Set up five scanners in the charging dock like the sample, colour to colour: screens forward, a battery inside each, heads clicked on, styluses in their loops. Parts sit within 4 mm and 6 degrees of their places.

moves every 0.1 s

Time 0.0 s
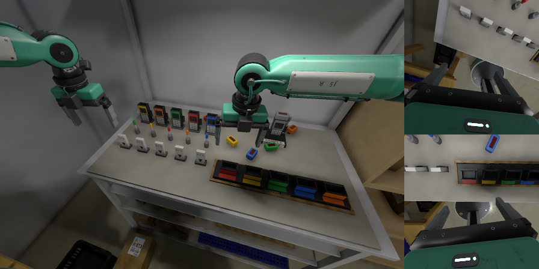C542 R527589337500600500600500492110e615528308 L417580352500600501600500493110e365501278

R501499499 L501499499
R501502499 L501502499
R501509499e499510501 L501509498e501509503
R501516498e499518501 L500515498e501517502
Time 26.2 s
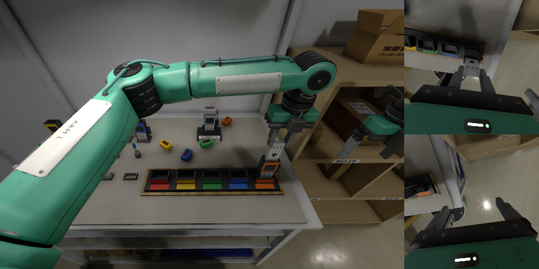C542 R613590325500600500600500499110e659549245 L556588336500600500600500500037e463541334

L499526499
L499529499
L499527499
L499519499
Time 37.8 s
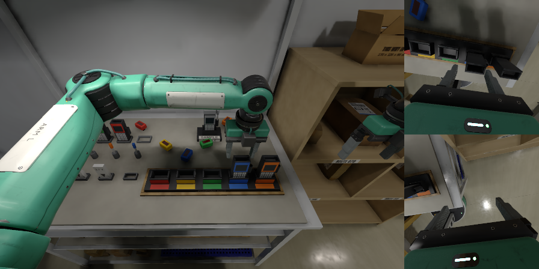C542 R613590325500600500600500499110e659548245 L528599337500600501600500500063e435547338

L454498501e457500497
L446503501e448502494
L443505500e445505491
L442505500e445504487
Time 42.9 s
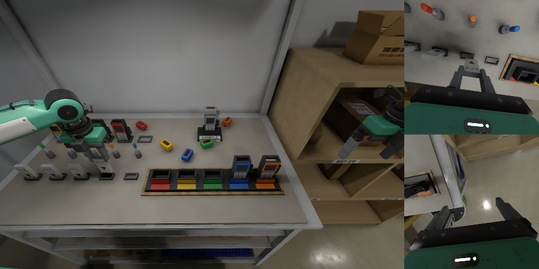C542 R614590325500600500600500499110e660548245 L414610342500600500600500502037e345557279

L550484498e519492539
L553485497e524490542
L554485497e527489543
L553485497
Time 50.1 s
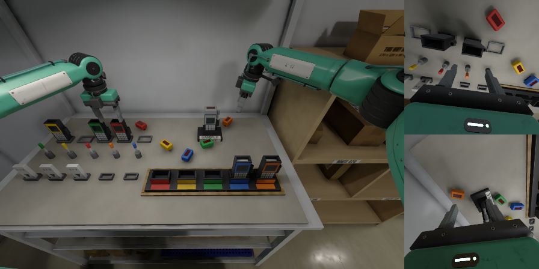C542 R540598405481598506470500405067e598540320 L405601385501600500600499501066e361551303

R498502529501519502500 L448501519
R493503528502519502500 L452502517e501499501
R486503527502518502500 L458504515
R485506523502516501500 L471506510
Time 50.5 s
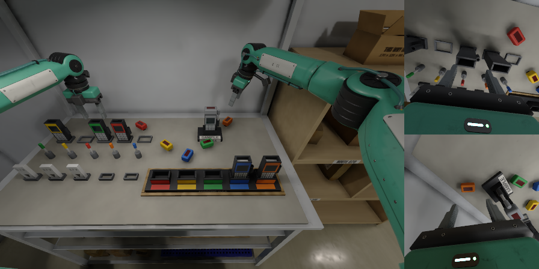C542 R536599417480597513445500416067e587543324 L386603392501600500600499501066e360552302

R486513518501513501500 L483507506
R492528510501508501500 L494504502
R497542504 L500500500
R501548500501501500500
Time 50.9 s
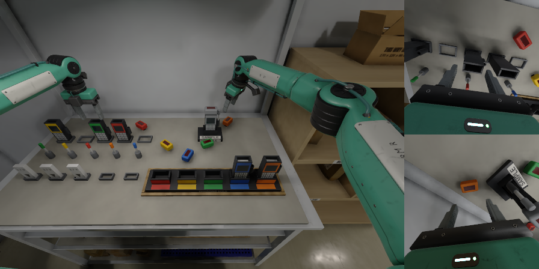C542 R533613422481597515437500422067e579550327 L383605393500600500600500501066e361553302

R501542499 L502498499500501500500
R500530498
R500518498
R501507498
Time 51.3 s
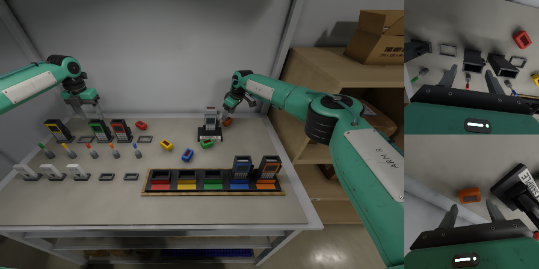C542 R533625422481597516437500422067e578558327 L383605393500600500600500500066e361553302

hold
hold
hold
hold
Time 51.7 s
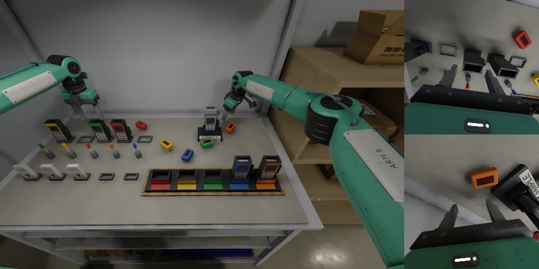C542 R533625422481597516437500422067e578558327 L383605394500600500600500500066e361553302

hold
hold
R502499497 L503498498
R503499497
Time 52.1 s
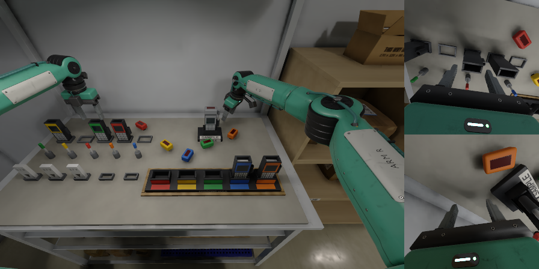C542 R534625422481597516437500422067e578558327 L383605393500600500600500500066e361553302

L502498499
hold
hold
R501492496 L501506499
R501484492499500499508 L502513500500499500500
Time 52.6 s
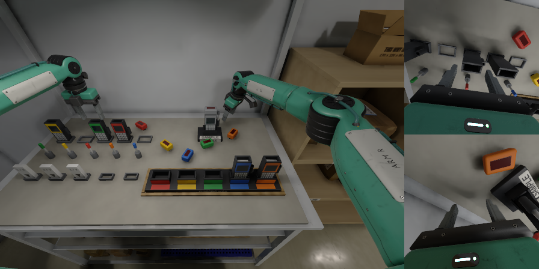C542 R534624421481597516437500422067e579557327 L383606394500600500600500500066e361553302

R504477483497499496500 L502519500
R505476471495498494500e512475497 L501521499
R507485459493497491500e517477495 L500517498
R508498452492496490500e518483494 L501510498501500500460
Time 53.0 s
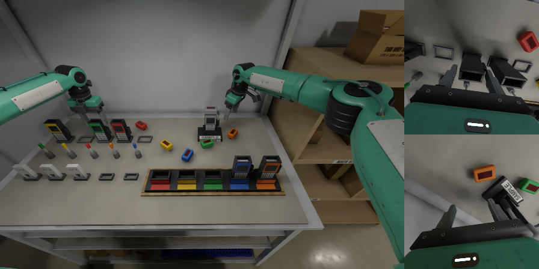C542 R535616411489599509439501421075e586548325 L383614394501600500600499501066e361556303

R507513459493496491500 L501504499501500500460
R505522470495497493500 L501500499500500501460
R503521482496499496500 L501499499500500501490
R502514490498500498500 L501498499500500500490
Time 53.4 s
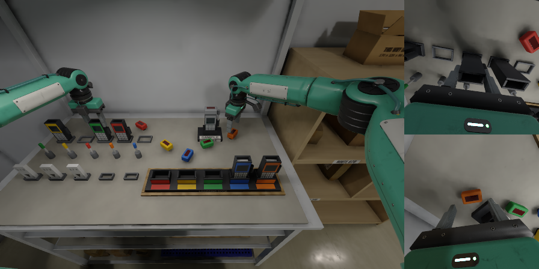C542 R537624398499600501442500418075e591546323 L384615394500600500600500501051e361557303

R502506495 L500491499500500500490
R501502498 L501482499
L502467499
R501499498 L503455498e504484504
